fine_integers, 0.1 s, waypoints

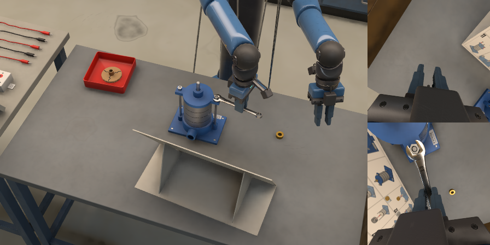R 507 148 184, -2 0 -100, -97 25 2, 13. L 492 403 195, 31 14 -94, 41 -91 0, 22. Base. Camera 1530 327 1426, -57 -21 -79, -33 95 -1
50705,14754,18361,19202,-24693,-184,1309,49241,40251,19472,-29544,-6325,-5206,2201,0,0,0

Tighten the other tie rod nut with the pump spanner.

50649,14931,18428,20002,-24223,-77,0,49507,40200,19334,-29544,-6321,-5170,2201,-7,-6,-6
